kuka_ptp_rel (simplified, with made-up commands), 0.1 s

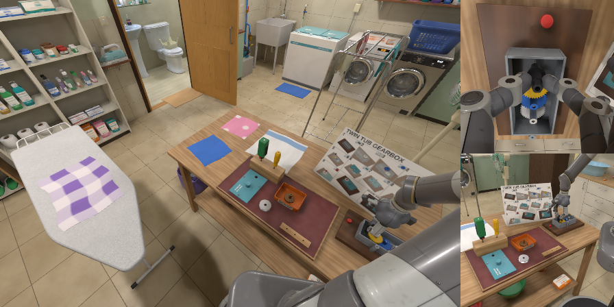R joints 59 37 19 110 -31 38 -5, 443 -364 908, 4 -4 -100, 85 -53 6, 10, tips 0 -18 176, 30 94 176, 0 15 177, -30 95 176. Torso joints 810. Base. Camera 20 169 1681, 69 11 -71, 16 -99 0

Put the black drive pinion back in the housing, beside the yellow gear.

PTP_REL {A1 -0.29, A2 0.71, A3 -0.37, A4 -0.05, A5 -0.11, A6 -0.79, A7 0.49}
GRIP(0.0)
